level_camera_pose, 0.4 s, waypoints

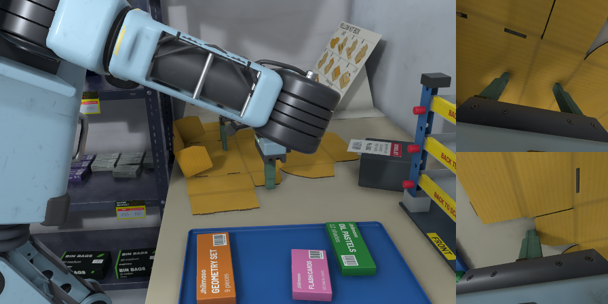R 76 441 831, 0 100 -1, -12 1 99, 0. L 21 438 1063, 3 99 -13, 98 0 20, 90. Base. Camera 454, -2 40 92, 100 5 0
R519610458500600499488501599000 L505609516503599487598500520090 B500500500

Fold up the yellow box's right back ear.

R519610459500600499488501599000 L505611516501599487598501520090
